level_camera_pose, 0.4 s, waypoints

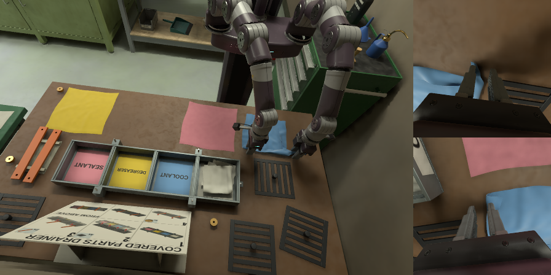R 254 784 439, 0 100 -1, 9 1 100, 25. L 457 784 426, 0 100 1, -8 1 -100, 27. Base. Camera 812, 7 85 53, 100 -8 0
R563696360500600499509501600025 L614696357500600501492501400027 B500500500

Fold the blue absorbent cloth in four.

R564688361500600500509500600035 L614688358500600500492500400029
